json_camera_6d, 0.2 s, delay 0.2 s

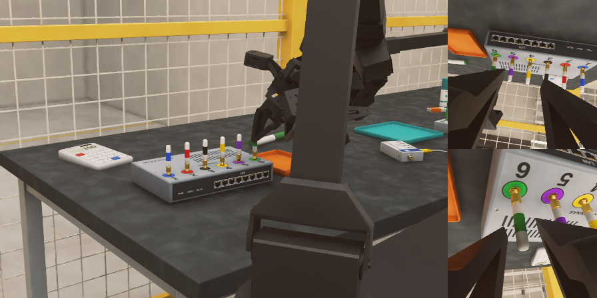R 66 -28 1186, -55 71 44, -39 24 -89, 24. L 119 -24 982, -40 43 81, -88 5 -47, 30. Camera 376, 2 -97 -26
{"right": {"position": [0.066, -0.028, 1.186], "rotation": [0.739, 0.658, -0.145, -0.391, 0.244, -0.887], "gripper": 0.024}, "left": {"position": [0.119, -0.024, 0.982], "rotation": [0.237, 0.903, -0.357, -0.884, 0.048, -0.466], "gripper": 0.030}}

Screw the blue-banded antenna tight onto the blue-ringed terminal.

{"right": {"position": [0.087, -0.062, 1.170], "rotation": [0.805, 0.593, -0.016, -0.227, 0.283, -0.932], "gripper": 0.030}, "left": {"position": [0.021, -0.006, 1.010], "rotation": [0.214, 0.741, -0.637, -0.921, -0.065, -0.385], "gripper": 0.030}}
